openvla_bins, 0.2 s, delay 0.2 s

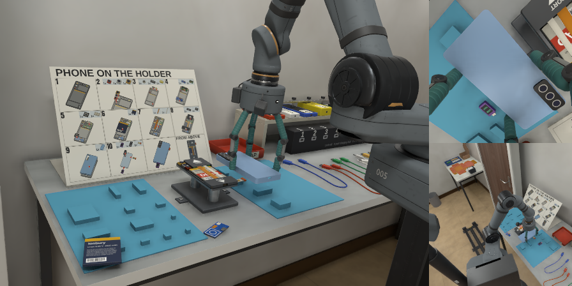R 93 51 918, -11 95 30, -82 8 -56, 107. Base. Camera 390, 10 -95 -30

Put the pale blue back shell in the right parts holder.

161 138 144 129 128 127 196 128 128 128
